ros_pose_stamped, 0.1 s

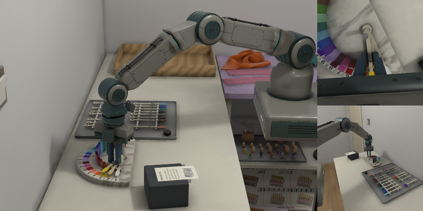R 645 351 42, 0 0 -100, -92 40 0, 15. Base. Camera 434 1792 806, 5 -93 -37, -100 -5 0
pose: {position: {x: 0.6448, y: 0.3510, z: 0.0419}, orientation: {x: -0.550, y: 0.835, z: -0.002, w: 0.001}}
gripper: {position: 0.0151}
base: {forward: 0.0000, left: 0.0000, turn_left: 0.000}

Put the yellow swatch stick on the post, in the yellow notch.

pose: {position: {x: 0.6453, y: 0.3503, z: 0.0427}, orientation: {x: -0.550, y: 0.835, z: -0.002, w: 0.001}}
gripper: {position: 0.0220}
